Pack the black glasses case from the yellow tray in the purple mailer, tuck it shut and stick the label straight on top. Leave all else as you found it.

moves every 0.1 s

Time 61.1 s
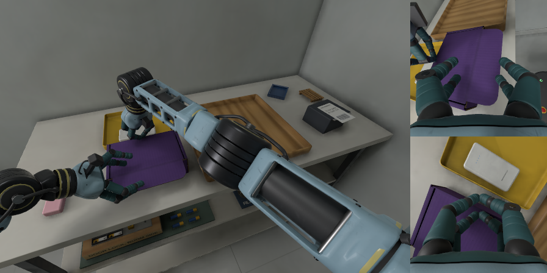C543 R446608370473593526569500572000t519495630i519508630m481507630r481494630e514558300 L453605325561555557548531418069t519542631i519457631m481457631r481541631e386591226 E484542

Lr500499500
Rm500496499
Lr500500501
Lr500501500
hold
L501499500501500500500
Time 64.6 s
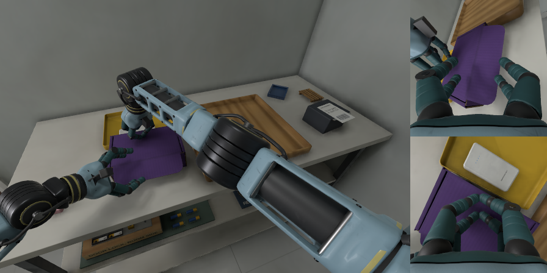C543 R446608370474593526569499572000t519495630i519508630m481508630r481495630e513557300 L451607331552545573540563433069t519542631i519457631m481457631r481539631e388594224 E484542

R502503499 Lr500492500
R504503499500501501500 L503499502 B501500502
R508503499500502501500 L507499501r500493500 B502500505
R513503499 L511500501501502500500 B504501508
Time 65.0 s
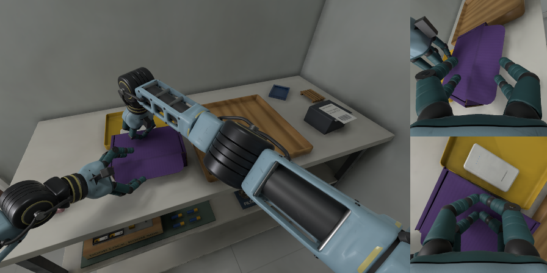C543 R447608370473593527570499571000t519495630i519508630m481508630r481495630e516560302 L452607332552545573540563433069t519542631i519457631m481457631r481539631e388594225 E484542

R518503498499503501500 L514500500501503500500r500495500 B506501511
R522503497499503500500 L517500500501504500500 B507502514
R526503497499504500500 L521500499501504500500r500496500 B508502517
R530503496500505500500 L524500498501504500500r500497500 B509502519
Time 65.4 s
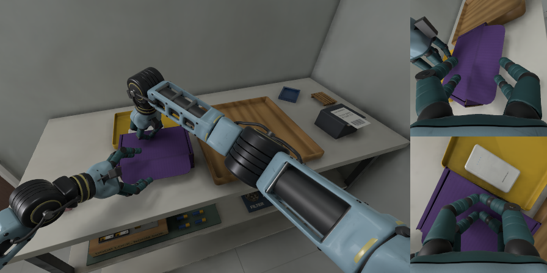C543 R453608370474593527572500569000t519495630i519508630m481508630r481495630e526568307 L456607331554545571537563432069t519542631i519457631m481457631r481538631e389595227 E484542

R533503496500505500500 L526500496501505500500r500498500 B511502521
R536503495500506500500 L528500496501505500500r500499500 B511502522
R537503495499506501500e536523505 L529500496500506501500 B512502523
R538503494499506501500e535522503 L530500495500506501500r500500499 B512502523
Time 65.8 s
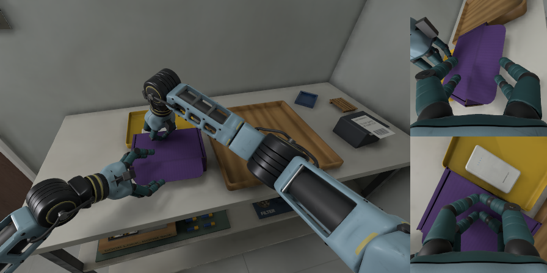C543 R464608368476593529576499565000t519495630i519508630m481508630r481495630e538576310 L465607330558544568533563430069t519542631i519457631m481457631r481539631e392598230 E484542

R539503493499506500500e534520501 L530500494500506500500 B512502523
R538503493500506500500 L529500494501506500500r500501500 B511502523
R537503493500506500500 L528500493501506500500 B511502522
R534503492500505500500 L526500493500505500500r500502500 B510502521
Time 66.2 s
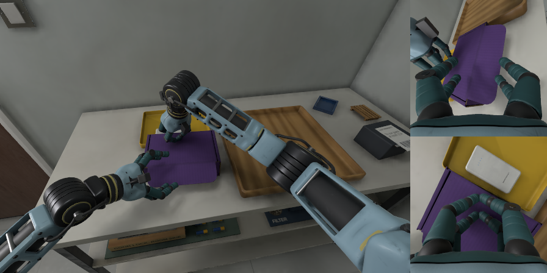C543 R478607366478592531581500559000t519495630i519508630m481507630r481494630e551581309 L476607327563544563528563428069t519542631i519457631m481457631r481540631e396600234 E484542

R531503493499505500500 L524500494500505500500r500502500 B509502519
R528503493499504500500 L522500494500504500500r500503500 B508502516
R524503493500503500500r500502499 L519500494500504500500 B507502513
R520503494500503500500 L515500495500503500500r500504500 B505501510
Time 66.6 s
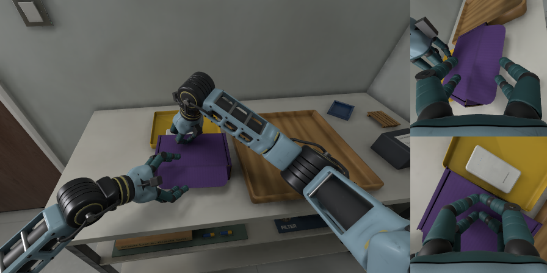C543 R487607364479592532583500555000t519495630i519508630m481507630r481494630e559584309 L483607325566545560525563426069t519542631i519457631m481457631r481540631e399602236 E484542

R515503495 L511500496 B504500508
R511503496 L508500497r500505500
Rm500498499
hold
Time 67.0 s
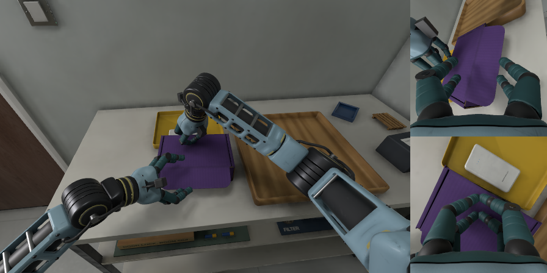C543 R489608363479592532584501554000t519495630i519508630m481506630r481493630e562585309 L485607325567545560524563426069t519542631i519457631m481457631r481544631e400603237 E484542

Lr500502501
hold
Lr500498500
hold
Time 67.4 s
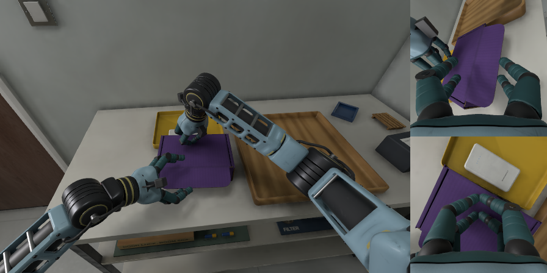C543 R489608363479593532584501554000t519495630i519508630m481506629r481493630e562585309 L485607325567544560524563426069t519542631i519457631m481457631r481545631e400603237 E484542

hold
R501500499500500500500 Lr500498500
L501499499500501500500r500498500
L501498497500503500500r500497500
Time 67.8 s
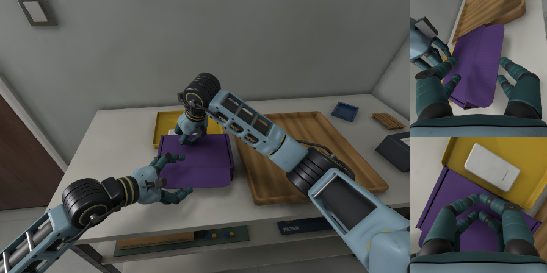C543 R489608363479593531584501554000t519495630i519508630m481507630r481493630e561585309 L485607325567545559524563426069t519542631i519457631m481457631r481544631e400603237 E484542

L501496495499505500500
L501493494497506499500
L501490496494506498500
L500487500491505498500r500501500
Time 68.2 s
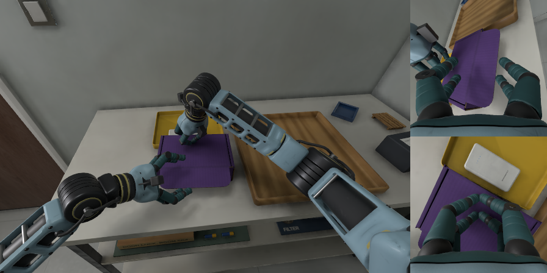C543 R489607363479593531584501554000t519495630i519508630m481507630r481494630e562585309 L486605323571545554520561423069t519542631i519457631m481457631r481542631e398601238 E484542

L499487506489504498500r500501500
L499490512489503498500
R501499500 L499496516489502497500
R501498500 L500501516490501497500
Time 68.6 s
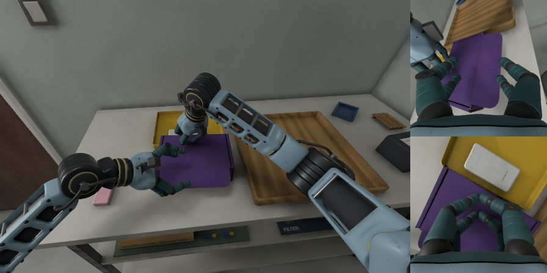C543 R489607363479593531584501554000t519495630i519508630m481507630r481494630e561585309 L485602327574550544518548414069t519542631i519457631m481457631r481542631e399598245 E484542

R501496500 L500505514492500498500
R500491500 L500506509494500499500
R499488502500503500500 L500504505
R498489508498507499500
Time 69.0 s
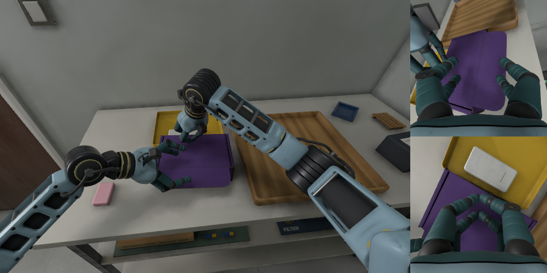C543 R489605363480593532585501552000t519495630i519508630m481507630r481494630e561584309 L485604330575552540519542411069t519542631i519457631m481457631r481542631e401597248 E484542

R498493516497513499500
R497497523495518498500
R496500527495521498500
R496502529494522498500
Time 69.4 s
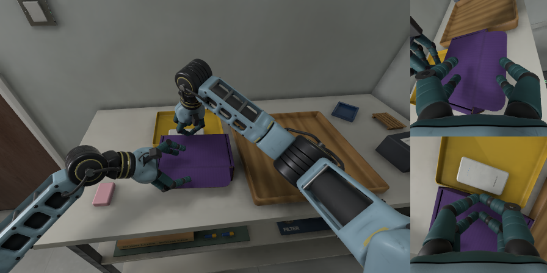C543 R488604371488595529594501534000t519495630i519508630m481507630r481494630e553579311 L485604330575552540519542411069t519542631i519457631m481457631r481542631e401597248 E484542

R496503528495522498500
R497506525496519498500m500497499 L500500499
R498511520497515498500
R500517513
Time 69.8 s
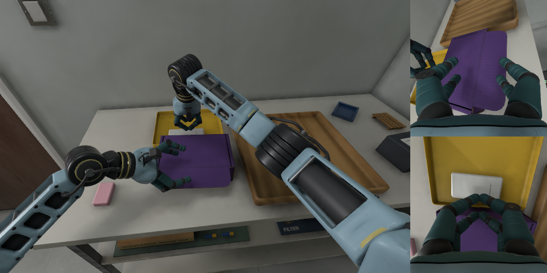C543 R487606379495597526599501516000t519495630i519508630m481507630r481494630e542571312 L485604330575552541519542411069t519542631i519457631m481457631r481542631e401597248 E484542

R500520506r500503499
R501518499
R501513495
R501508493
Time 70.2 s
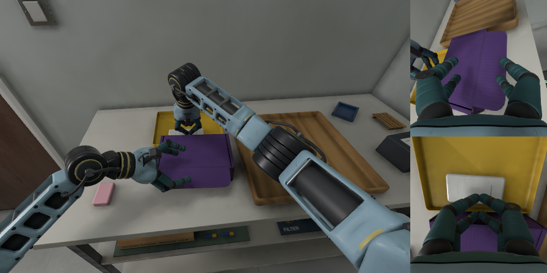C543 R487613380497597525599500512000t519495630i519508630m481507630r481494630e541572311 L485604330575552540519542411069t519542631i519457631m481457631r481542631e401597248 E484542

R501504494
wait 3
Rr500503499
hold
R500500499 L500500498
hold
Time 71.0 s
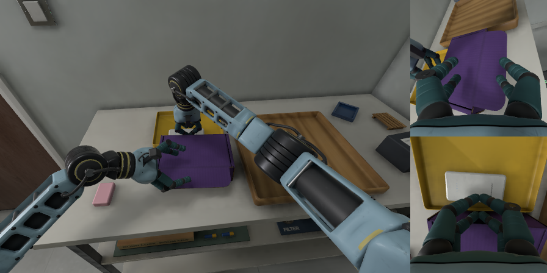C543 R487613379497597525599500512000t519495630i519508630m481507630r481494630e542574311 L485604330575552540519542411069t519542631i519457631m481457631r481542631e401597248 E484542

Rm500496499
R500500498r500503499
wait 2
R500500499500501500500
R499500498500502500500 L500501499
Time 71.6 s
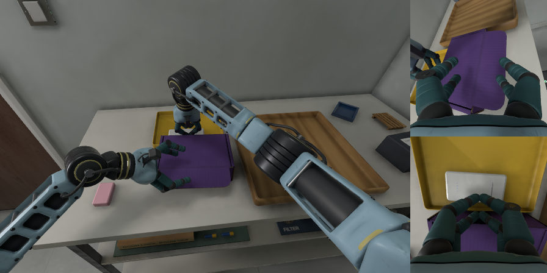C543 R487614379497597525599500512000t519495630i519508630m481507630r481494630e542574311 L485604330575552540519542411069t519542631i519457631m481457631r481542631e401597248 E484542

R498500498500504500500 L500502499
R497499498501505500500 L500504499
R497499498501505500500 L500505500501500500500r500501501
R497499498501504500500 L500507501502500501500
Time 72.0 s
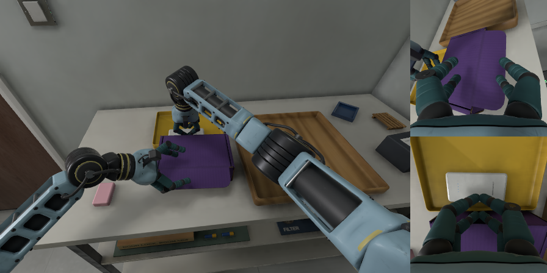C543 R486614379498597526600500507000t519495630i519508630m481507630r481494630e541573311 L485605330575552540519542411069t519542631i519457631m481457631r481542631e401598247 E484542

Rm500497499 L501507502504500501500
R499499498500501500500 L501507502505499501500
L501506502506499501500r500501500
L501505502508499502500
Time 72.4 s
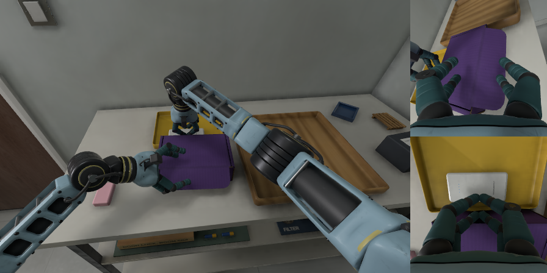C543 R486613379499597526600500505000t519495630i519508630m481507631r481494630e540573311 L485607331575551543519546413069t519542631i519457631m481457631r481543632e401599247 E484542

L501504503509499502500
L501503503510499502500
L501502504509499502500r500499500
L501501504509499502500
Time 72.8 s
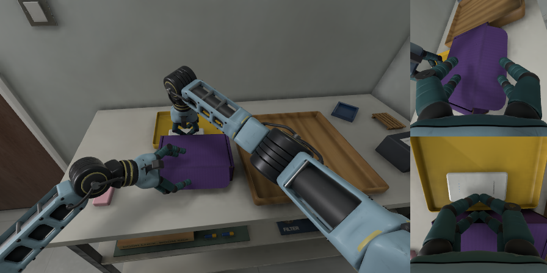C543 R486613379498597526600500505000t519495630i519508630m481507631r481494630e540573311 L485608332573548548518553418069t519542631i519457631m481457631r481545631e401600245 E484542

L501499505508499502500r500497500
L501498505507499502500r500495500
L501497505506499501500r500493500
L500497505r500490500
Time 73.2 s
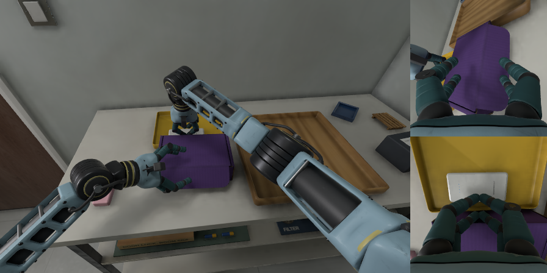C543 R486613379498597526600500505000t519495630i519508630m481507631r481494630e540573311 L485607333572546552518560422069t519542631i519457631m481457631r481549630e401600245 E484542

L500497505r500488500
L500497504r500487501
Lr500487501
Rm500496498 Lr500486501
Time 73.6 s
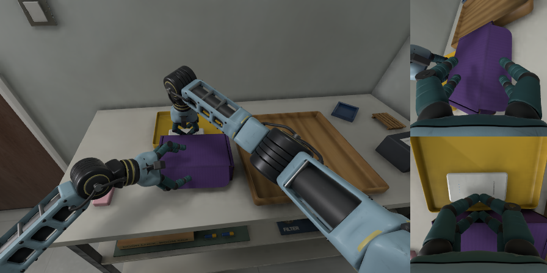C543 R486613379498597526600500505000t519495630i519508630m481507631r481494630e540573311 L485607334572545553518561423069t519542631i519457631m481457631r481548630e401600245 E484542

Lr500485501
Lr500485501
Lr500485500
Lr500485500
L501500501
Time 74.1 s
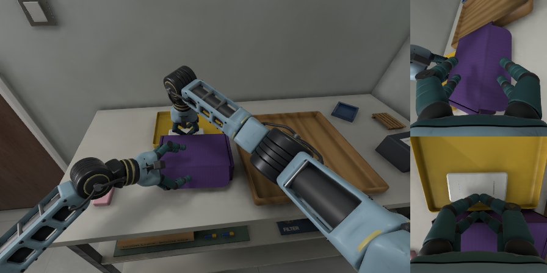C543 R486613379498597526600500505000t519495630i519508630m481507630r481494630e540573311 L485607334572546553518561423069t519542631i519457631m481457631r481544631e401600245 E484542

L501501499r500485500
L501502495
L501503491
L501504488
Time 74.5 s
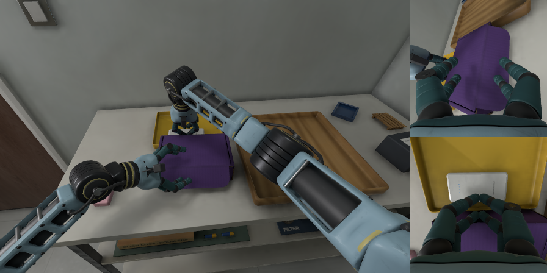C543 R486613379498597526600500505000t519495630i519508630m481507630r481494630e540573311 L485607332572545553518561423069t519542631i519457631m481457631r481536631e401600244 E484542

L501504487r500492500
L500504487r500497500
Rm500497499 L500504489r500502500
L500503492r500507500
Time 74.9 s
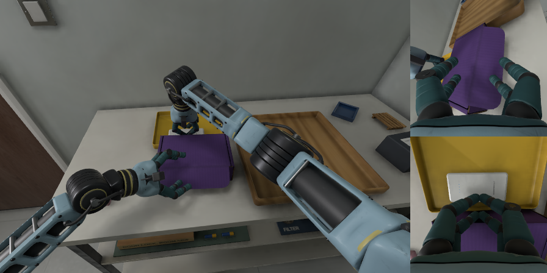C543 R486613379498597526600500505000t519495630i519508630m481507630r481494630e540573311 L485608328572545554518562424069t519542631i519457631m481457631r481529631e399601240 E484542

L501502495r500509500
Lr500511500
R501500499 Lr500511500
Lr500511500
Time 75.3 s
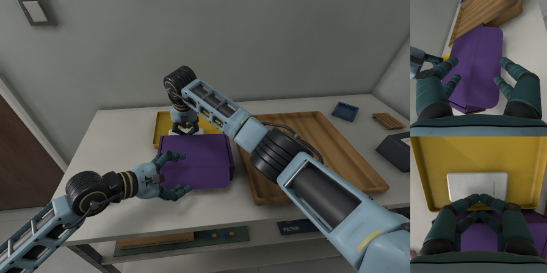C543 R486613379498597526600500505000t519495630i519508630m481507630r481494630e540573311 L485609327572545554518562424069t519542631i519457631m481457631r481536631e399601240 E484542

Lr500510500
Lt500502500i500498500m500498500r500511500
L501498500498500500500
L500496501494500499500
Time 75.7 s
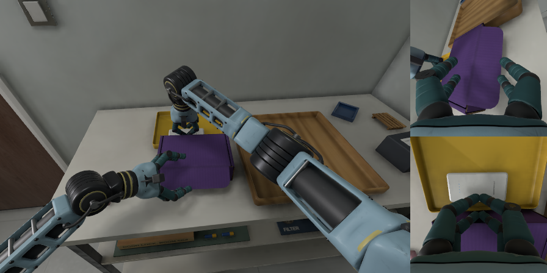C543 R486613379498597526600500505000t519495630i519508630m481507630r481494630e540573311 L485609327572545553518562423071t519543631i519457631m481457631r481545631e399601240 E484542

L500494503489501498500r500505500
L500492505484501496500r500503500
L500490506481501495500r500501500
L500489506479501495500r500499500
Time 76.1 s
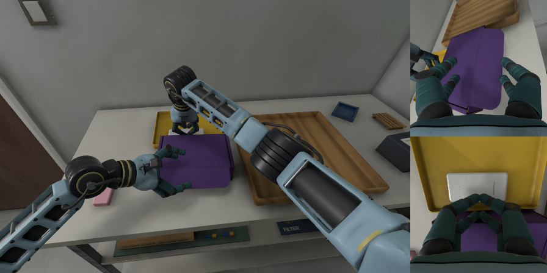C543 R486613379498597526600500505000t519495630i519508630m481507630r481494630e540573311 L485606329574551543520545413072t519544631i519456631m481456631r481549631e400599245 E484542

L500487507479501495500r500497500
L499486507479501496500t500503500i500497500m500497500r500499500
L499484508478501495500r500499500
L499483508478501495500
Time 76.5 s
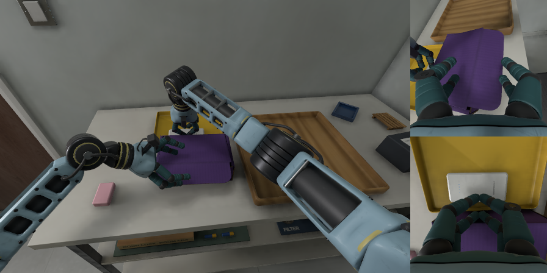C543 R486613379499597526600500505000t519495630i519508630m481507630r481494630e540573311 L485602331577556531520524405075t519546631i519454631m481454631r481548631e403595253 E484542

L499481508478501495500
L499481508479501496500t500501500i500498500m500498500
L500479508480500496500t500501500
L500479508480500496500
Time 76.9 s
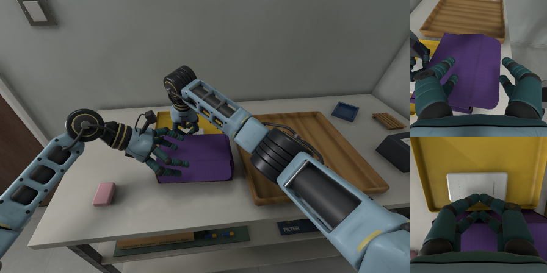C543 R486613378498597526600500505000t519495630i519508630m481507630r481494630e540573310 L484595334581557514520495402079t519547631i519452631m481452631r481548631e407590261 E484542

L500478507482500496500
L500479506484500497500
L500481503489500498500
L500484501493499499500
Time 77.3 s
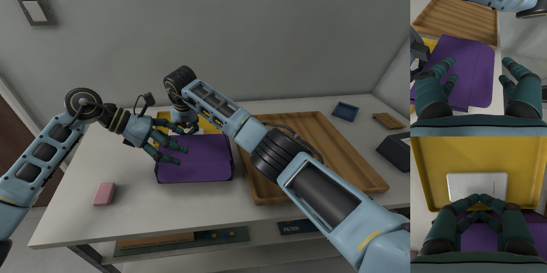C543 R486613378498597526600500505000t519495630i519508630m481507630r481494630e540573310 L484589336583556504519477405079t519548631i519452631m481452631r481548631e411584267 E484542

L500488500
L500492499498500500500
hold
hold
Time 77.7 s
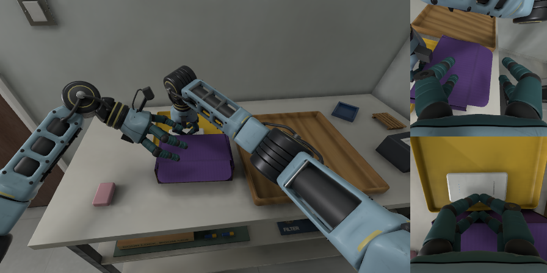C543 R486613378498597526600500505000t519495630i519508630m481507630r481494630e540573310 L484586336583556502520475405079t519548631i519452631m481452631r481548631e411582268 E484542

hold
L501501495505500501500t500495500i500505500m500504500r500495500
L501503491511499502500
L502507485520499504500t500496500e486517480
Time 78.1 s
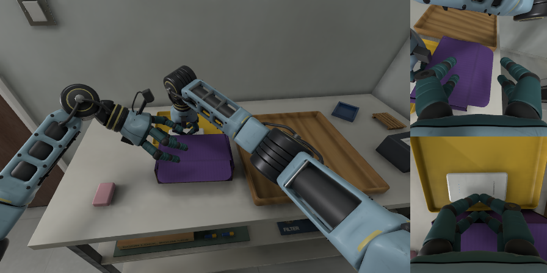C543 R486613378498597526600500505000t519495630i519508630m481507630r481494630e540573310 L484587334582557507521482404072t519544631i519455631m481455631r481544631e410583267 E484542

L502510480527499506500t500498500i500504500m500503500r500495500
L502512477531499507500i500501500r500499500
L502514477532500507500
L503517478532500507500
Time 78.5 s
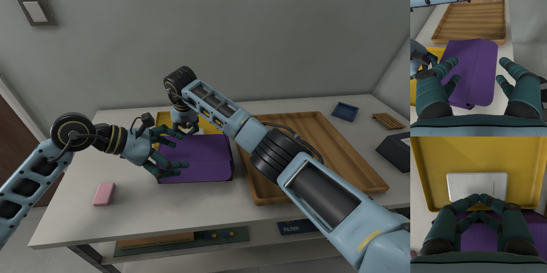C543 R486614378498597526600500505000t519495630i519508630m481507630r481494630e540573311 L485591328577557528522518404069t519543631i519457631m481457631r481542631e403590257 E484542

L503518481532500507500
L503516485527500506500
L502513489521500505500
L502508494
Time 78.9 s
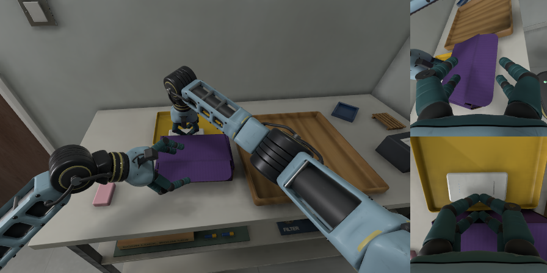C543 R486614379498597526600500505000t519495630i519508630m481507630r481494630e540573311 L485596324574551544520545413069t519543631i519457631m481457631r481542631e398595246 E484542

L501504497506500501500
hold
hold
hold
L501502500
